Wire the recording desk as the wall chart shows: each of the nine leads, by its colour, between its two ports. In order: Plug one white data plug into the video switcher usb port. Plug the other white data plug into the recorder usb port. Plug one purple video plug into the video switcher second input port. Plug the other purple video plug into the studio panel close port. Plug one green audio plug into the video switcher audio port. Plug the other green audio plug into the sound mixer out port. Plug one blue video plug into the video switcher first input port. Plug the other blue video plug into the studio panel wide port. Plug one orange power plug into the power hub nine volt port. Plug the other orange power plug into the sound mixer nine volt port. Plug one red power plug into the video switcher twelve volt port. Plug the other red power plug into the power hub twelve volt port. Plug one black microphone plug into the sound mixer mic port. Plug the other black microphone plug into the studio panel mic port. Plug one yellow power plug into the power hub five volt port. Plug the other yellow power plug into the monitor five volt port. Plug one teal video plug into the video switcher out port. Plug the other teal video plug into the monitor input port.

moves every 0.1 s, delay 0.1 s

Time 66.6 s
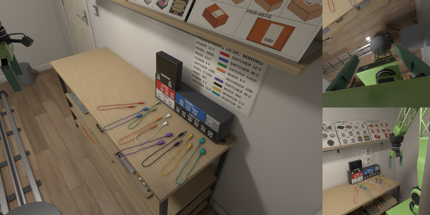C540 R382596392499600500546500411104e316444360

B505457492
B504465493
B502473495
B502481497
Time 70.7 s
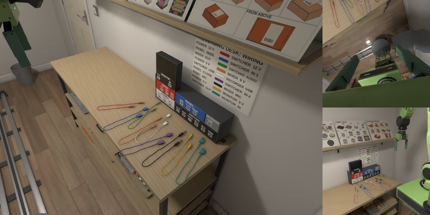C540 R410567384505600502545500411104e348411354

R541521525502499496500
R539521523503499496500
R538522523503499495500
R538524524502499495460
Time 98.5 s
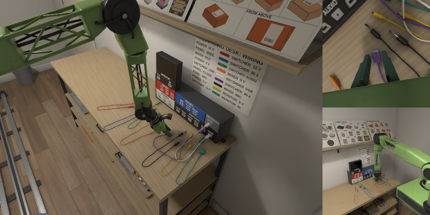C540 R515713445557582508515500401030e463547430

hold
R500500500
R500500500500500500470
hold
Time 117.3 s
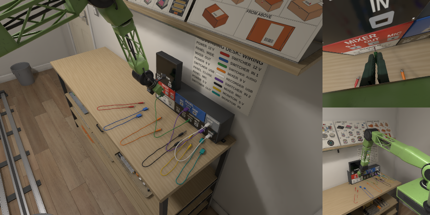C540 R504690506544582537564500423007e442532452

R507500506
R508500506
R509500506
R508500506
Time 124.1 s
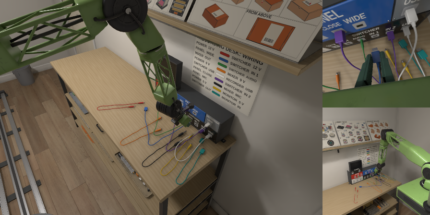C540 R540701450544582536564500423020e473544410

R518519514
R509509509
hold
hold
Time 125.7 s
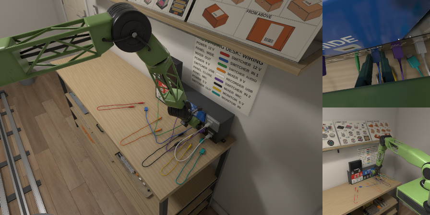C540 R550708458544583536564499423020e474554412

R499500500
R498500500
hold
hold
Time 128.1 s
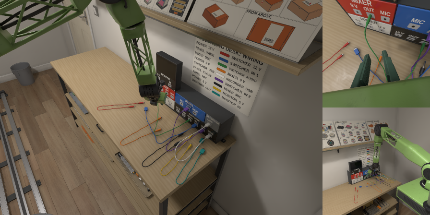C540 R493685483514582556597499476031e455523431

R464526531500486500500
R471534528500486500500
R479535523500488500500
R488532516501491501500
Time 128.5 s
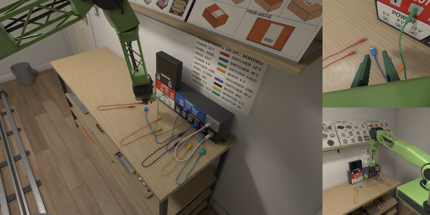C540 R478698496501582557600500498031e452536442

R495521509501495501500
R499509504500498500500
hold
hold
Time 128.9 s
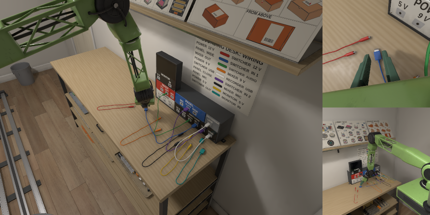C540 R476705499497582557600500505031e452542444

hold
hold
R500506501
R500512502499501500500
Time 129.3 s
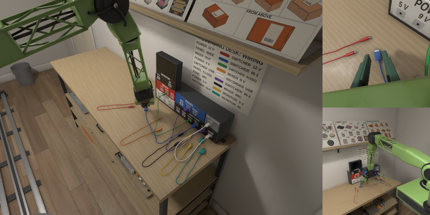C540 R476706500497582557600500505031e452543444

R501514502
R501513501499501499500
R500513500
R500511501
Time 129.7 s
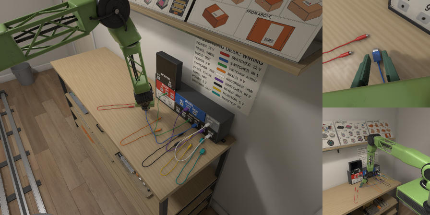C540 R476712500498583556600500503031e452548445

R501507500
hold
R500501500
R500501500500500500469
hold
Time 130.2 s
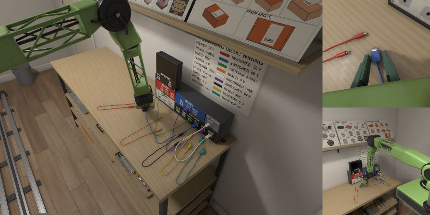C540 R476714500499583556600499503031e453550446

hold
hold
hold
hold
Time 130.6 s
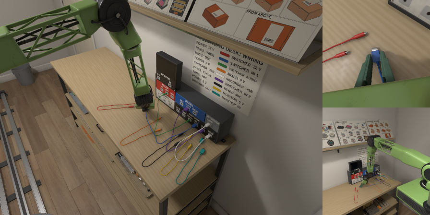C540 R476714500499583556600499503020e453550446

R500497500
R500486500500502500500
R500473500500504500500
R502461499500507500500
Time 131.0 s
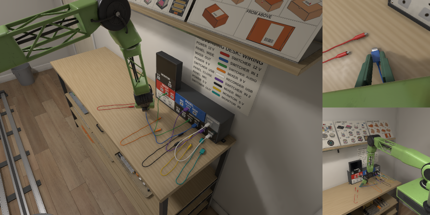C540 R476710500500583556600499501020e451544445

R504456497500510501500
R512456492500512500500
R521460485500513500500
R531470477500514500500
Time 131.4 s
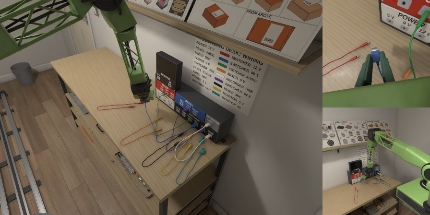C540 R480691498509583556599499485020e449526441

R538481472500514500500
R541491470501515500500
R543496469501515500500
R543499467500515499500
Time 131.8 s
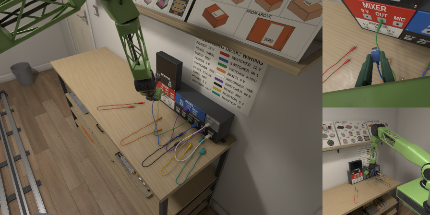C540 R497684485521582553593500463020e455522430

R542500467500515499500
R542500468500515500500
R543500468500515500500
R542501468500514499500
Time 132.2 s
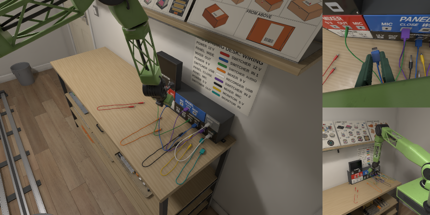C540 R516684471532582547582501443020e462524420

R542502468500514499500
R541507472500514500500
R540512479500512500500
R532514495500508499500
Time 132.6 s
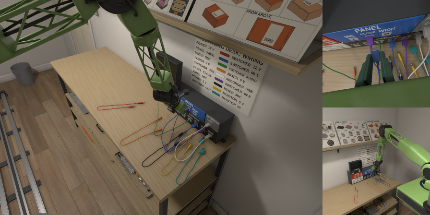C540 R535686458541582540568501427020e468529412

R521512507500504499500
R510507509
R503502504500501500500
hold
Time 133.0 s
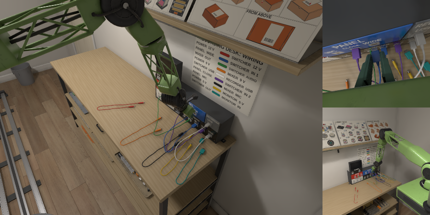C540 R543690460544582537564500423020e469535413

hold
hold
hold
R502501501
R504501502500501500500
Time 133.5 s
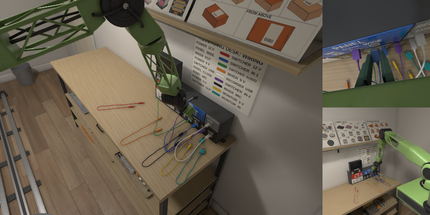C540 R543690460544582537564501423020e469535413

R505501503
R505500504
R506500505
R506500505
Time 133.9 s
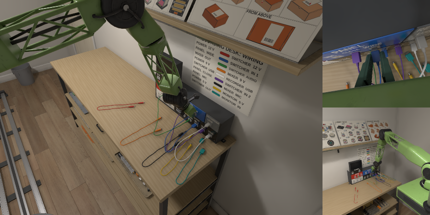C540 R545690461544582537563501422020e469536414

R507500506
R508500506
R506500505
hold
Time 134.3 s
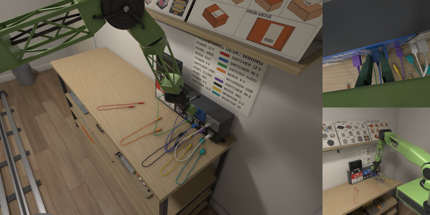C540 R546690462544582536563501422020e469537415

R502500501
R499500499
R498500499500500499500
hold
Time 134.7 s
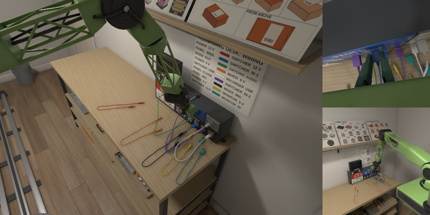C540 R546690462545582537563500422020e469537415

hold
R498500499500500500511
hold
hold
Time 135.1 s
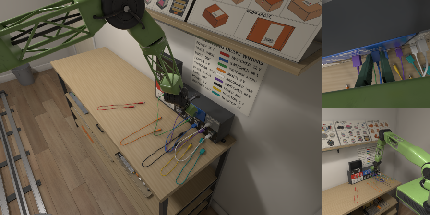C540 R546691462545581536563500422023e469537415

hold
R499499499
R493490494
R484482488
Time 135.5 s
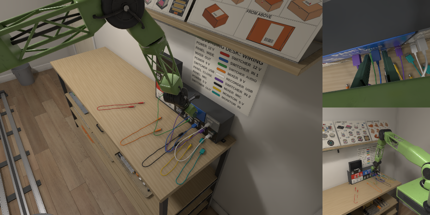C540 R545690461545582536563500422031e468534414

R473484481
R465493477500500500534
R459504480
R454510485501499500500
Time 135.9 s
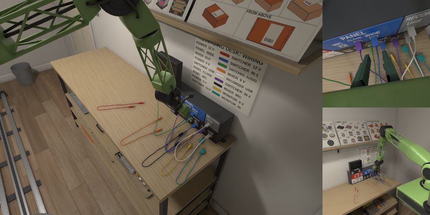C540 R532685452546581536563500422038e466525412

R452514490
R452515492
R451516493500499499500
R451517494
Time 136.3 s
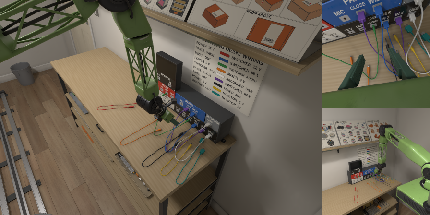C540 R511690448546581538563500423065e465526416

R452517494
R453516494
R452515494
R452516494501499499500
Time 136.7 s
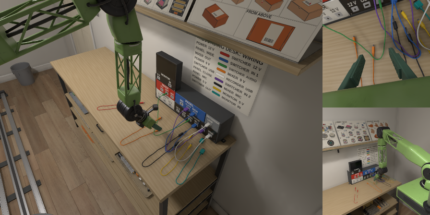C540 R489698444546580538564500423065e463532423

R453517494
R457518495
R467521496
R479524497
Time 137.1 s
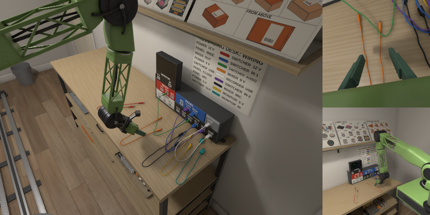C540 R469705442546580539564500424065e461544431

R491520499
R498513500
R500507500
R500504500500500500460
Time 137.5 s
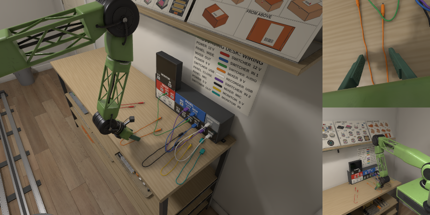C540 R466713441546580539564500424065e462551433

R502505501500500500460
R504508503499500500460
R504508503499500500460
R501501500500500500490
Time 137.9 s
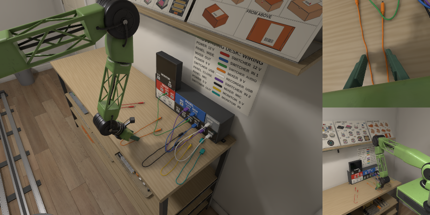C540 R466713441546580539565500424043e462551433

R499498499500500500490
R500498499500500500490
R500500500500500500490
R500500500500500500490
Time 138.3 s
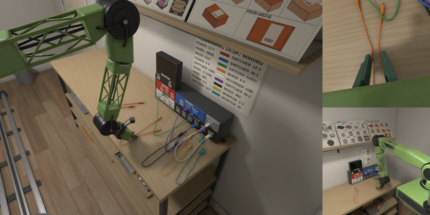C540 R466714441546580540565500424015e462552432

R500500500500500500492
R500500500500500500490
R500500500500500500494
hold
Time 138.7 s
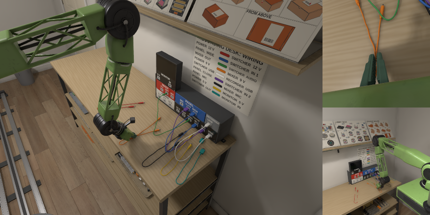C540 R466714441546580540565500424010e462552432

R500500500500500500495
hold
hold
hold
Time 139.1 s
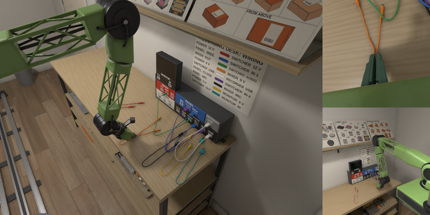C540 R466714441546580540565500424004e462552432

R499500501500501500500
R492497503500503500500
R485495505500506500500
R477497507500509500500
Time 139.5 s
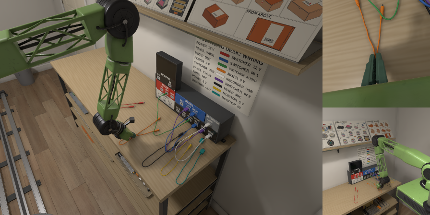C540 R464713442547580538562501422004e459551437

R472500510499511500500
R469501510499512499500
R468501510500513499500
R468501510500514500490
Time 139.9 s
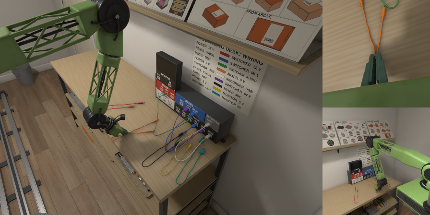C540 R451713446553580529548500412004e445554456

R470501510499513500500
R473501509499511500500
R478501507500508500516
R488500503500504500500
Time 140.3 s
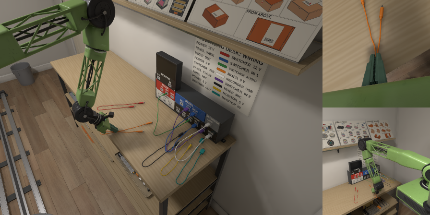C540 R438713450558580519531500405000e428555472

R497500501
hold
R500498500
R503488501
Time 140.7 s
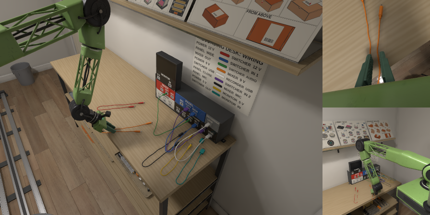C540 R437713450558580518529500404020e427555473

R508479502
R522481506
R536489511
R544494513
